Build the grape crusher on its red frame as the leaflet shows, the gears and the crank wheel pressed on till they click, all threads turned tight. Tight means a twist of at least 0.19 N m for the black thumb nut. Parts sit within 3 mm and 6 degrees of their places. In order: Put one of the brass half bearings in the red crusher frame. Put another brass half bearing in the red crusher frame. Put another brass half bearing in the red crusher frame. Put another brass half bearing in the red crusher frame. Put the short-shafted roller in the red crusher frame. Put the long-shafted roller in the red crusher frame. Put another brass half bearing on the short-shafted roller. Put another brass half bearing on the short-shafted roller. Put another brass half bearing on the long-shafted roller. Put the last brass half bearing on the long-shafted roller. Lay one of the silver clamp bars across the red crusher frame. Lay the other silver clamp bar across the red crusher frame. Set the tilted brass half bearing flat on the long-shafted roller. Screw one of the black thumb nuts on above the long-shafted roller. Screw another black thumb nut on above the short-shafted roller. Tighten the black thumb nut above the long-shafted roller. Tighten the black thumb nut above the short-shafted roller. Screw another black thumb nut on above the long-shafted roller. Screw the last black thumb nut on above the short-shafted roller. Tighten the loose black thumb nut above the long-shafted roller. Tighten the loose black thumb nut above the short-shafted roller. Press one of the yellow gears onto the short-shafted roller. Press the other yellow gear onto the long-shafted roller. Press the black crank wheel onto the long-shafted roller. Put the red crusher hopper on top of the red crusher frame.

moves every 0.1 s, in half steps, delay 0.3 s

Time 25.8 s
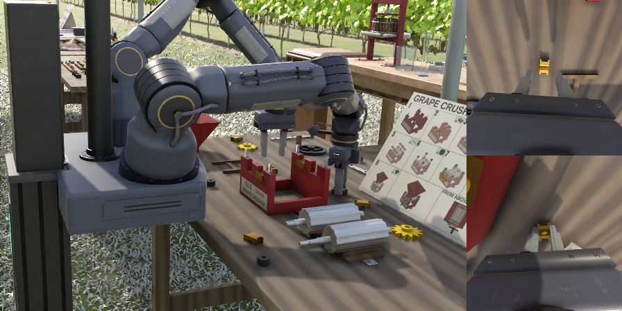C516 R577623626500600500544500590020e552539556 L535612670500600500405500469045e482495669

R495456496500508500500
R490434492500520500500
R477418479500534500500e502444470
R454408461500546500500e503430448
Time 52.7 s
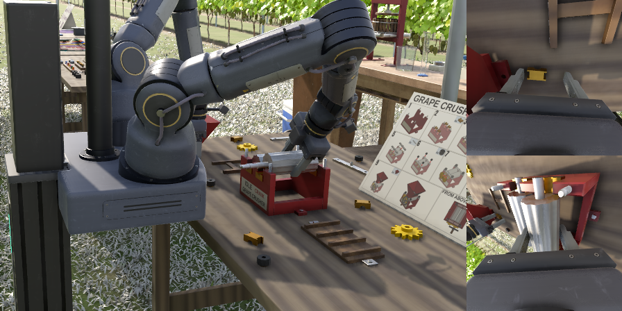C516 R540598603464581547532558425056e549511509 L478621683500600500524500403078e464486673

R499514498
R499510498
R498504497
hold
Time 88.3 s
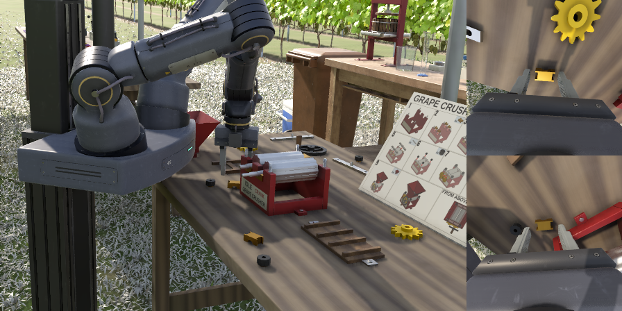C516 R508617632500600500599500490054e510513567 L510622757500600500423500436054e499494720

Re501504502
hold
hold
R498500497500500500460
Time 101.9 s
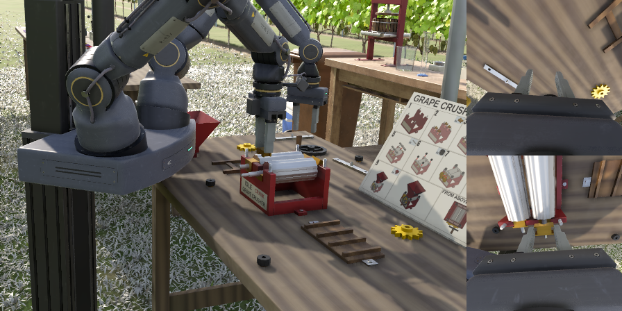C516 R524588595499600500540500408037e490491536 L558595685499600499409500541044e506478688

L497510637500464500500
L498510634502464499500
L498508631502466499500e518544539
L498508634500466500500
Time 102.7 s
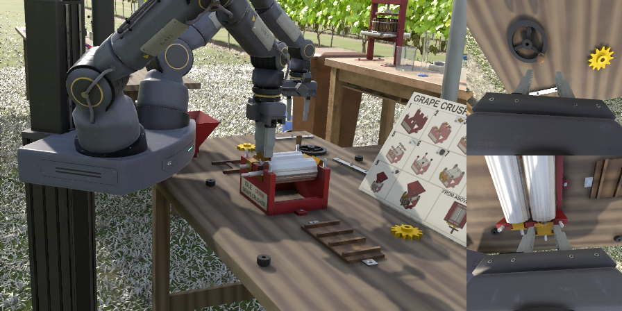C516 R524590595500600500540500408037e490492536 L559600744500600499401499490044e510493708

L498538556502478499500
L500536522502490499500
L499524503
L499510498
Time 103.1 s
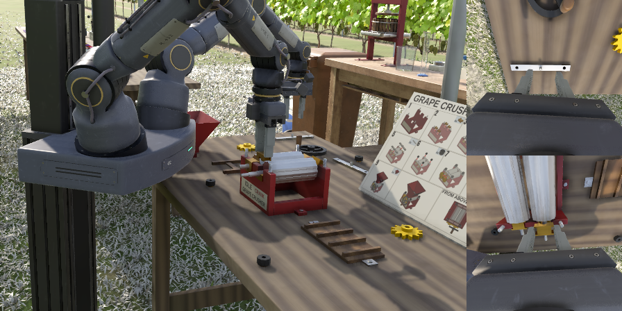C516 R524590595500600500540500408037e490492536 L559605769500600499406499465044e513508719

hold
hold
hold
hold
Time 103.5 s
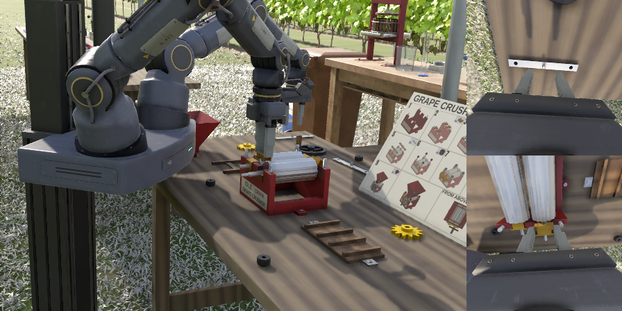C516 R524590595500600500540500408037e490492536 L559611772500600500408500461044e514513721

L498498497
R498502497 L498496494
R500502496
hold
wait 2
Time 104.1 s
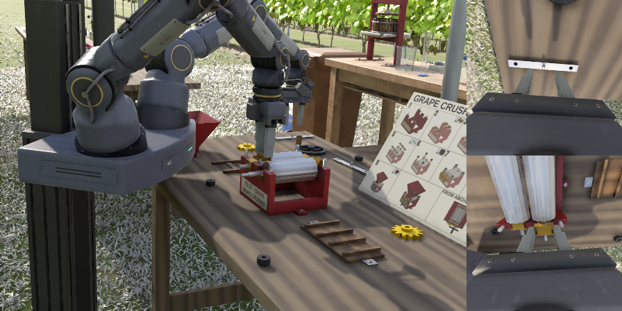C516 R524590595500600500540500408037e490492536 L559611772500600500408500461044e514513721

R497502499 L497508499500498500482
R496506500501500497500 L497518499
R496512500 L497534499
R497514499 L499542498
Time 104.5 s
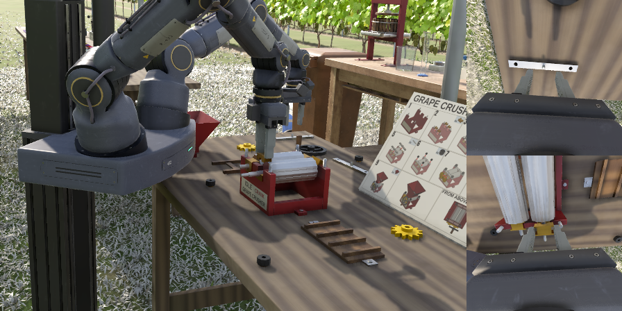C516 R524591595500600500540500408037e490492536 L559611772500600500408500461044e514513721

R499514498 L499538498
R499512498 L499522498
R497508499 L497510499
R497506499
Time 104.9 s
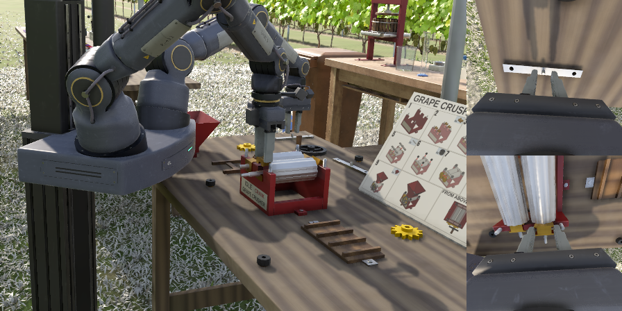C516 R524593595501600500540500408037e491493536 L559619772500600500408500461026e515518722

R497506499
R499508498e507510496
R499510498
R499512498
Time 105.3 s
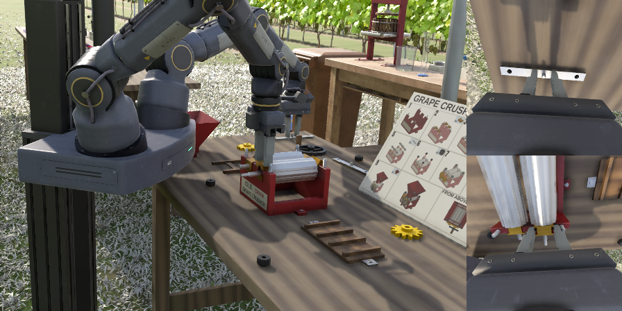C516 R524596595501600500540500408037e492494537 L559622772500600500408500461026e516520722

R497508499
L499498498
hold
hold
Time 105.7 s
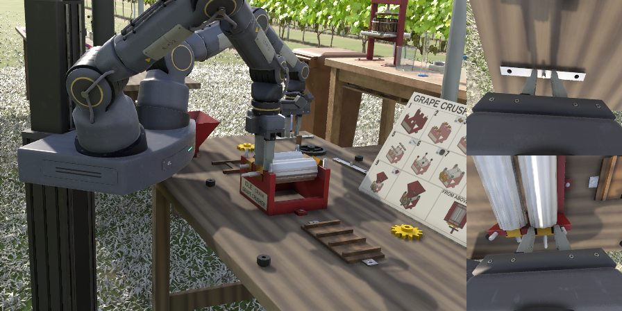C516 R524598595501600500540500408037e494496536 L559622772500600500408500461026e516520722

R498500497500500500510 L497498499500500500474
R498500497500500500507
hold
L498496497
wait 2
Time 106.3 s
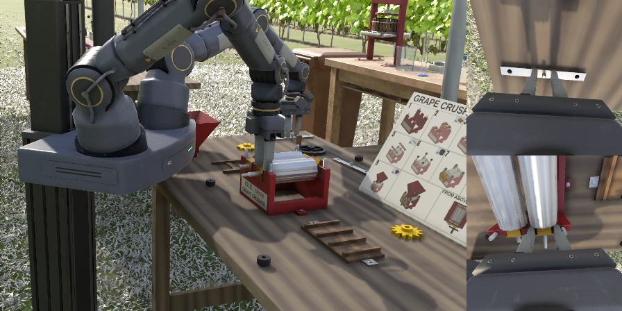C516 R524598595501600500540500408040e494496537 L559622772500600500408500461019e516520722

R499498498 L499494498
R499486498500498500500 L497480499
R497470499502492499500 L498462497502502499500
R496446498502482499500 L495442484502510499500
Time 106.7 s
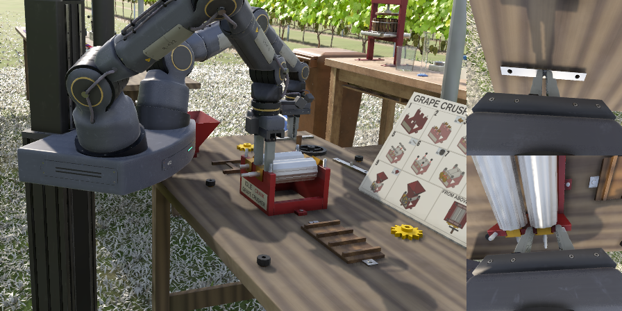C516 R524598595501600500540500408044e494496536 L559622772500600500408500460007e516520722

R496430493500470500500 L488430463500520500500
R496430467500454500500 L476438425500526500500
R497446436500442500500e455492444 L468454390500532500500
R496482405500438500500e455508429 L464464369498534501500
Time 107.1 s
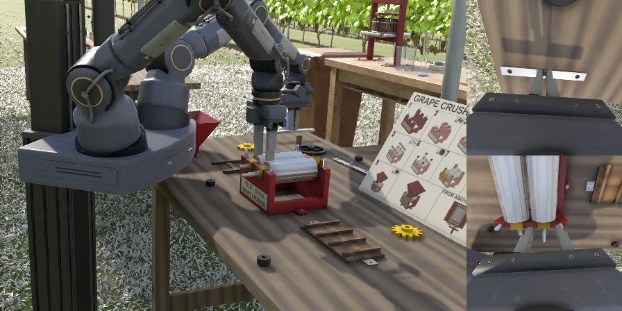C516 R524590595501600501548500413044e491493535 L559613769500600501406500465007e514514721

R496516386498440501500e455518426 L464468366498534501500
R496534382497444499500e456524431 L462474370499532503500
R495540380499446498500 L461474368499532503500
R495542380500446500500 L461472368500532500500
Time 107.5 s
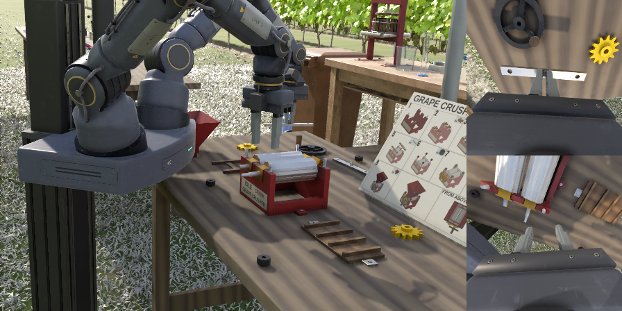C516 R524582579500600501580500440044e481491524 L552604746500600500401500488007e508493711

R495540380500446500500 L461470368500532500500
R495540380500446500500e454536446 L463472367498532501500
R494540383497448499500e457538451 L463472372498532501500
R496542382497446499500e460540456 L463472367498534501500
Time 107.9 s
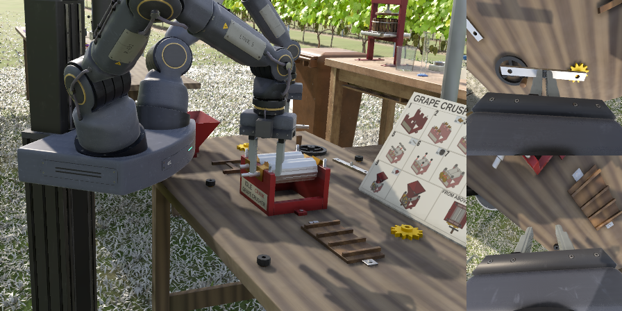C516 R523591552500600501597500478044e470496509 L544598717500600501401500513007e500479700

R496542393500448500500e466542462 L462472370498532501500
R497548414500454500500 L463474367498532501500
R497550447499464498500 L465474371500532500500
R498544475497476499500 L469476370500534500500
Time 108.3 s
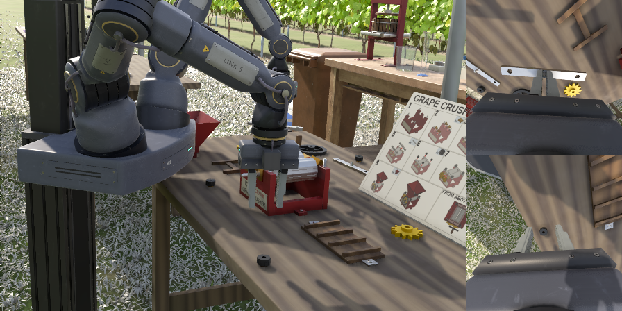C516 R522600527500600500599500517044e460504499 L536592688500600501407500538007e492471692

R500534493 L473476368498534501500e511492462
R498516501500498500500 L478480369498532501500e523496454
L479482364498532501500
R499498503 L481482363498532501500
